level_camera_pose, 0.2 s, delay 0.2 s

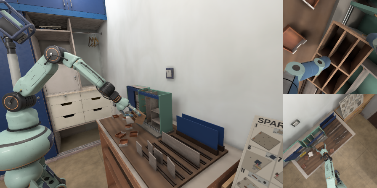R -87 325 855, 53 80 27, 75 -60 28, 83, tips 0 -8 147, 64 31 149, -63 30 150. Base. Camera 476, -2 21 98, 100 8 0
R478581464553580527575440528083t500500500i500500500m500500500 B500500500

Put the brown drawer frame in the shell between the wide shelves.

R483584458568566534561425524068i477496503m523497503
